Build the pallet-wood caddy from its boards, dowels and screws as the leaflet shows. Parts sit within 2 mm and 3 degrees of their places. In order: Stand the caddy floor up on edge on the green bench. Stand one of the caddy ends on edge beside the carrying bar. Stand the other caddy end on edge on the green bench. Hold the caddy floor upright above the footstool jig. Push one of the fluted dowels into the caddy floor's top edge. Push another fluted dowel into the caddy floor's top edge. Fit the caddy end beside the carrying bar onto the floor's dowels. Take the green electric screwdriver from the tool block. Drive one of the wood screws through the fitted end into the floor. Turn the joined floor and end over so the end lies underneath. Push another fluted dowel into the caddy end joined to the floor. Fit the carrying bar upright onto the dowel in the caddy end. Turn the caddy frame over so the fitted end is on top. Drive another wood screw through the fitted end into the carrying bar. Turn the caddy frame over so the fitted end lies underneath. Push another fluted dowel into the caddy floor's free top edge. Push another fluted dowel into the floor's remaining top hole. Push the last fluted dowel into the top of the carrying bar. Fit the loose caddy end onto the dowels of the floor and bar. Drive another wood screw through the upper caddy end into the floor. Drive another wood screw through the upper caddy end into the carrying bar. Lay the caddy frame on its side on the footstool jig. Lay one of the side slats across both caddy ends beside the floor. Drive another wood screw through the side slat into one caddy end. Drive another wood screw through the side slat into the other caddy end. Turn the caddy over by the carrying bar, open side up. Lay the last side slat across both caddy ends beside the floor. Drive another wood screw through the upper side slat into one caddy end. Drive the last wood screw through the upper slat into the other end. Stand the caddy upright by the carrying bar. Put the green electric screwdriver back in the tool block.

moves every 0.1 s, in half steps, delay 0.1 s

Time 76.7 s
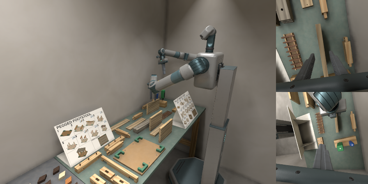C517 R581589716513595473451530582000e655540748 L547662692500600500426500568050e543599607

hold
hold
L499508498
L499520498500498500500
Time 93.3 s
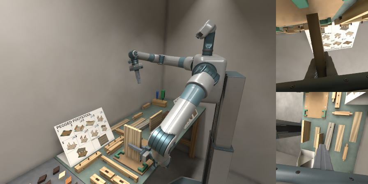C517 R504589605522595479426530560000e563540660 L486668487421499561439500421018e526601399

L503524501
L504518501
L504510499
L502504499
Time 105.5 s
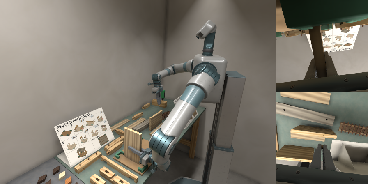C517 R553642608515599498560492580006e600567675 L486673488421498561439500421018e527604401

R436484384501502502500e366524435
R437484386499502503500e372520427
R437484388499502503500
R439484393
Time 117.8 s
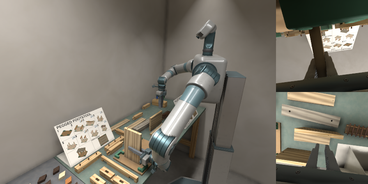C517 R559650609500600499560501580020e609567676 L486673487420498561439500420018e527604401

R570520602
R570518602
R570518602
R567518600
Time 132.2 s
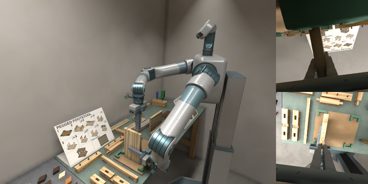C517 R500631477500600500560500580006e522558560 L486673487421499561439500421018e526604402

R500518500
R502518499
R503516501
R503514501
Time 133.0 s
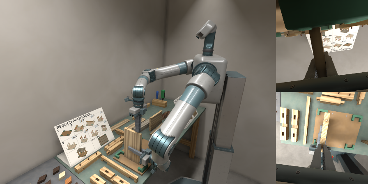C517 R500636477500600500560500580006e522561559 L486673487421498561439500421018e526604402

hold
R501506504
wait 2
R501504504500500500510
R501500504
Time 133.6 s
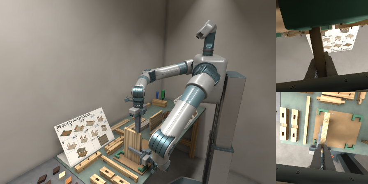C517 R500637477500600500560500580006e522561559 L486673487421499561439500421018e526604401

R503498503
R503488503
R503480503
R503474503
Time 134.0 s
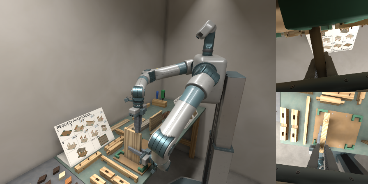C517 R499636477500600500560500580016e522562559 L486673487420499561439500420018e526604401

R503472501
R503476501
R504484501
R504492501
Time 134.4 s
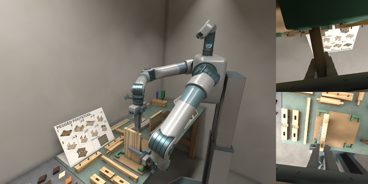C517 R499632477500600500560500580016e522559560 L486673487421499561439500420018e526604401

hold
R503498501501500502484
hold
hold
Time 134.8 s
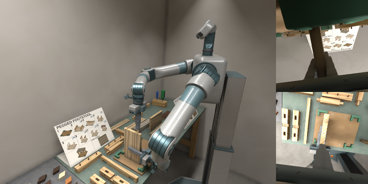C517 R499632477500600500560500580000e522559559 L486673487420499561439500420018e526604401

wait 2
R503502501
R503506501
R503514501e501506491
R503520503e502510493
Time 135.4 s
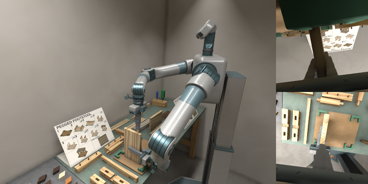C517 R499632477499600500560500580000e522559559 L486673487421499561439500420018e526604401

R503524503e502512493
R503526503e503514495
R503534503
R503538501
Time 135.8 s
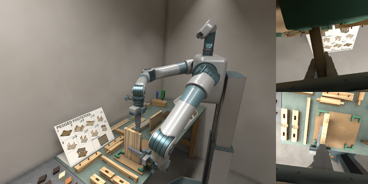C517 R499635477499600500560501580000e522560559 L486673487421499561439500421018e526604402

R503542503
R503544503
R503544503
R503542503
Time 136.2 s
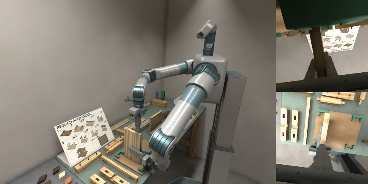C517 R499637477499600500560501580000e522561559 L486674487421499561439500421018e526604402

R503542503
hold
hold
R503534503
R503522503
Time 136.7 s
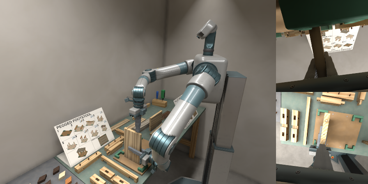C517 R499637477499600500560501580000e522561558 L486674487421499561439500421018e526603402

R505502503
R503476503
R505454509499496498500
R504436520500490500500
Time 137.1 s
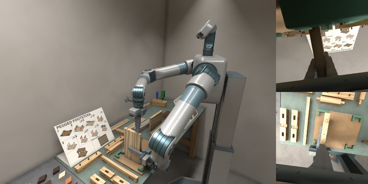C517 R499637477499600500560500580000e522561559 L486674487421499561439500421018e526603401

R508452537498480501500e491468537
R507476555498470501500
R506498567498462501500
R506508572500458500500
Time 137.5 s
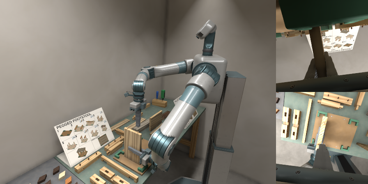C517 R500628482499600500551501586000e521556565 L486674487421499561439500421018e526603401

R508512573500458500500
R510514570500458500500
R510514570500458500500
R510514570500456500500
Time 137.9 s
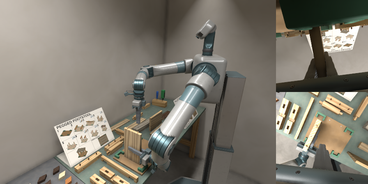C517 R501631496499600499525502597000e521557581 L486674487421499561439500421018e526603401

R510514570499456498500e508502565
R510514570499456498500e508496567
R511514568500456500500e510496566
R511514568500456500500
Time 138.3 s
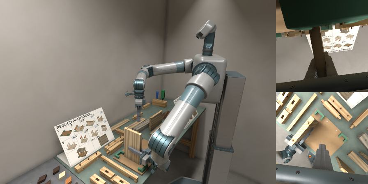C517 R501633506500600498502502600000e522557590 L486674487421499561439500421018e526603401

R510512564500456500500
R510512564499456498500
R511512562499456498500
R513512561501456497500
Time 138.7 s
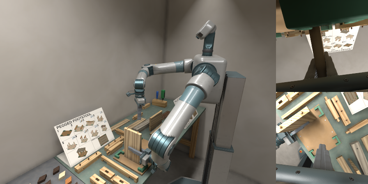C517 R503636519501600498472502596000e525557603 L486674487421499561439500421018e526604401

R512512559501456497500
R512512557501456497500
R511512555501456497500
R510512553501456497500
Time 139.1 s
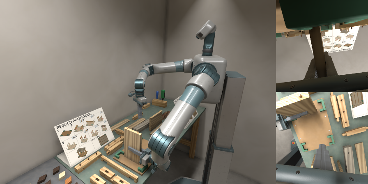C517 R504638528503600498450503587000e527557609 L486674487421499561439500421018e526604401

R512512551501454497500
R512512551501454497500e512490530
R513512548501454496500e511490528
R512510546501454496500e513496529
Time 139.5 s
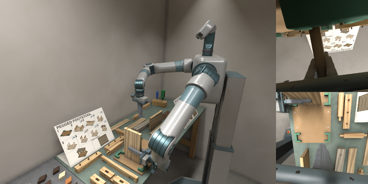C517 R506641538505600500426503567000e530556617 L486674487421499561439500421018e526604401

R514510546501454496500e512498526
R514510544501454496540
R513510540503456495540
R512510538502456493540
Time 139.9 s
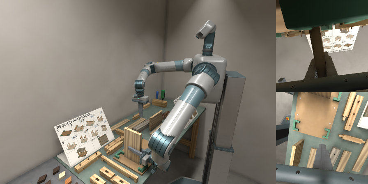C517 R508643545507600502411505544025e532555622 L486674487421499561439500421018e526603401

R513508536502458493500
R513508534500458494500
R512506532500458494500
R512508532500458494500
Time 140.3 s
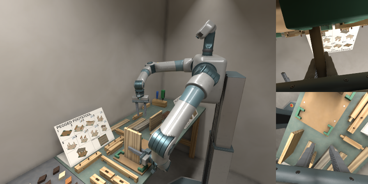C517 R509644551510599505403509523050e533555624 L486674487421499561439500421018e526603401

R514508531502460493500
R514508531502460493500
R513506529501460491500
R513506527500458492500
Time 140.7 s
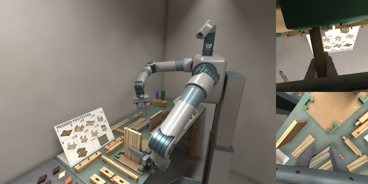C517 R511646557513599509401513495050e534555626 L486674487421499561439500421018e526603401

R515506527500458492500
R515506529500458492500e501492504
R515506529501460491500
R515506529501460489500
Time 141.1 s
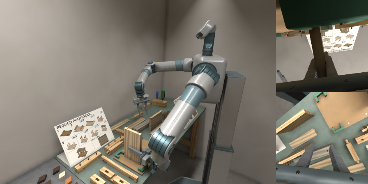C517 R513647561516598512406519471050e534554627 L486674487421499561439500421018e526603401

R515506527501460489500
R517506526499460490500
R517504526498460488500
R519504526498458488500
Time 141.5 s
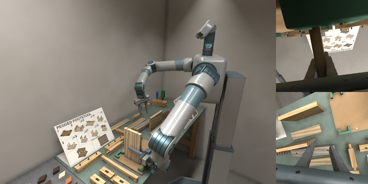C517 R515649566518597517418524449050e535554628 L486674487421499561439500421018e526603401

R519504526498458488500
R519504526498460488500
R519504528500460487500
R519504528500460487500
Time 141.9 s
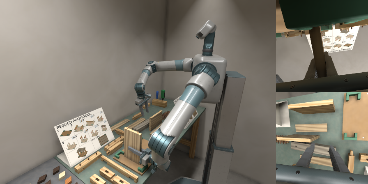C517 R518649570521596521435529430050e535554629 L486674487421499561439500421018e526603401

R519504528498460486500
R519504528498462486500
R521504527498462486500e501496502
R523504526498462486500e501494504
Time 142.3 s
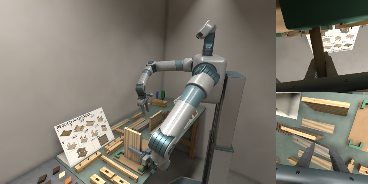C517 R521650574523594525453533418050e536554630 L486674487421499561439500421018e526603401

R521504527497460484500
R524504528497460484500
R524502530497460484500
R525502532495460483500
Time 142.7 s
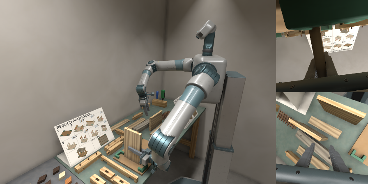C517 R525651579526592530481535408050e536553631 L486674487421499561439500421018e526604401

R527502533495460483500
R527502533494460481500
R529502533496458480500
R530502535496458480500
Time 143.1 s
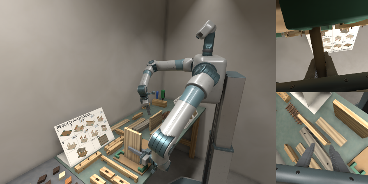C517 R528652584528590533504533406050e538553633 L486674487421499561439500421018e526604401

R530502535494458481500
R530502537493460479500
R532500536493460479500e508494512
R532500536493460479500e508492512
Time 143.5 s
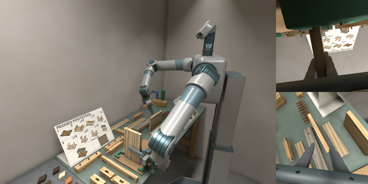C517 R533652590530588537531528409050e539553635 L486674487421499561439500421018e526604401

R532500536493460479500e508492512
R534500535493462477500
R536500535493462477500
R536500535491462478500
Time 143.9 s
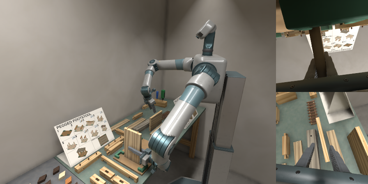C517 R539653597532585541558517420050e541552638 L486674487421499561439500421018e526603401

R534502535491462478500
R537506537491466478500
R534520535495474483500
R532532536496482489500
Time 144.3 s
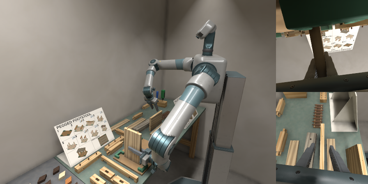C517 R545653603534583544576504435050e544552642 L486674487421499561439500421018e526604401

R526536530498490494500
R520530523
R512518513
hold
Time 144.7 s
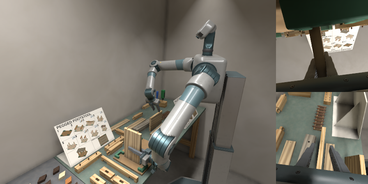C517 R548659608534582545580500439050e546555644 L486674487421499561439500421018e526604401

R503502501
hold
hold
hold
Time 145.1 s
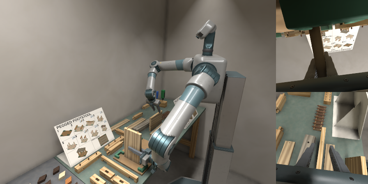C517 R549660608534582545579500439050e547556644 L486674487421499561439500421018e526604401

hold
hold
R502500499
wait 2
R504506505
R509516510
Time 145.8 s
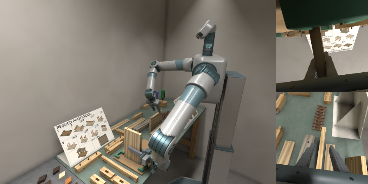C517 R549660608534582545580500439050e547556644 L486674487421499561439500421018e526604401

R517534520
R524550528
R528564537
R532570540498500501500
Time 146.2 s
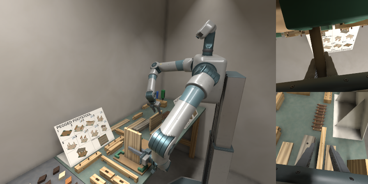C517 R552668612535582545579500439050e549561646 L486674487421499561439500421018e526604401

R531570538498500501500
R530564537
R527554531
R520542525
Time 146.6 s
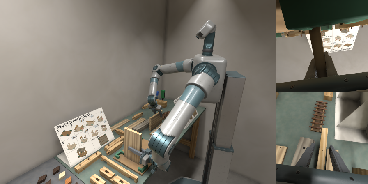C517 R557680619535582545579500439050e554568648 L486674487421499561439500421018e526604401

R515528514
R509516508
Re497500497
hold
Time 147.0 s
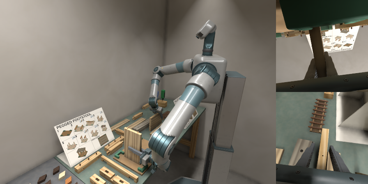C517 R558684621535582545579500439050e555570649 L486674487421499561439500420018e526604401

hold
R503498501500500500460
R503498501500500500460
R503498501500500500460
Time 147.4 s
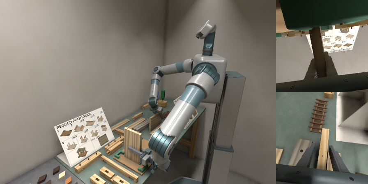C517 R558684621534582545579500439032e555569649 L486674487421499561439500421018e526604401

R502500499500500500483
hold
hold
hold
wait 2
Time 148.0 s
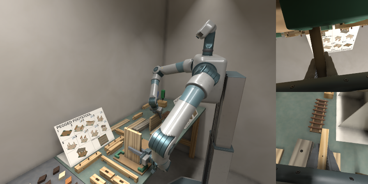C517 R558684621535582545579500439018e555569649 L486674487421499561439500421018e526604401

R503500501
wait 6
R503494501
R504484501e512498513
R504464501e524496524
R503444501e526484530
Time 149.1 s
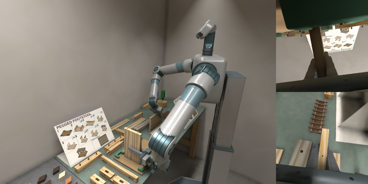C517 R559682621535582545579500439018e555569649 L486674487421499561439500421018e526604401

R501426497499502503500e517462528
R500418492497506503500
R496426474491512505500
R495444458485518505500
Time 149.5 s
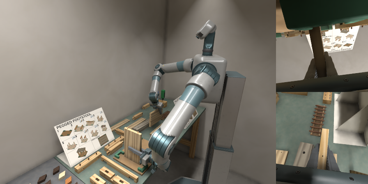C517 R559670620534583543578500438018e559564654 L486674487420499561439500420018e526604401

R492462442480524509500
R488472435476530510500
R486478429474532512500
R486478429474532512500
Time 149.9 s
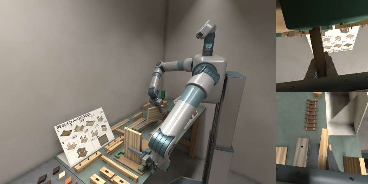C517 R556663609536590525567495426018e563560658 L486674487421499561439500421018e526604401

R486478429474532512500
R482476430474532512500
R478474431476534512500
R476472430476534512500
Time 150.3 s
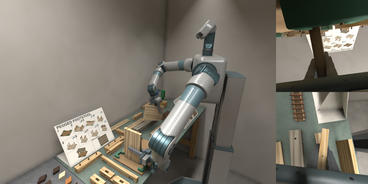C517 R554660598533594508554488416018e566559660 L486674487421499561439500421018e526604401

R473470429476536512500e516496512
R473468429476536512500
R468466430476538512500
R466464431476538512500
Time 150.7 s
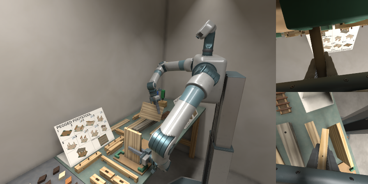C517 R548655584525596486533478408018e569559663 L486674487421499561439500421018e526604401

R463462434478538511500
R461460437480538510500
R456460440480538510500
R454458441481538512500
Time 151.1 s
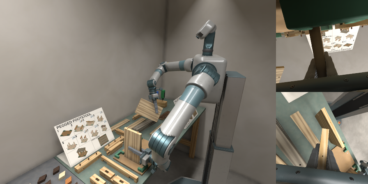C517 R542649574516594472515469406018e571560664 L486674487420499561439500420018e526604401

R453458444483538512500
R453456444485536513500
R449456445485536513500e492504494
R448456447485536513500e489502493
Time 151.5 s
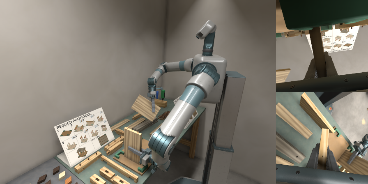C517 R532642563501591459494460409018e571561663 L486674487420499561439500420018e526604401

R448456447485538513500
R446456450486538515500
R446458450488538514500
R448458449488536516500
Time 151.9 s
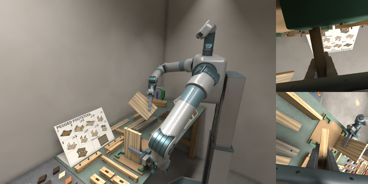C517 R523634554484587454477451416018e569563661 L486674487421499561439500421018e526604401

R448460449488536516500
R450460449489536518500
R450464449490536520500
R452466448490536520500
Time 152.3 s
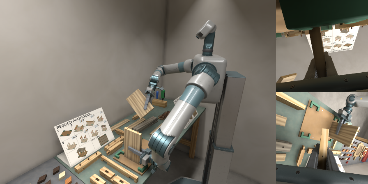C517 R513628545465582454465443426018e564569656 L486674487421499561439500421018e526604401

R456470447488536523500
R457470444488536523500
R461474443489534524500
R463474442489534526500
